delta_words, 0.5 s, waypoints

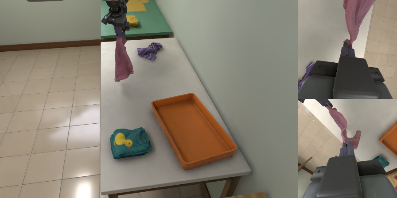R -165 557 1261, 3 98 21, 91 6 -41, 3. L -162 681 1428, 8 84 -54, -99 0 -15, 3. Base. Camera 933, 0 63 78, 100 0 0

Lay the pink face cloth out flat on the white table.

R left 8 down 44 near 48 tipnear 4 cw 11 tipleft 4 close 1 L left 45 up 80 away 12 tipaway 28 tipleft 4 close 2 B500500500
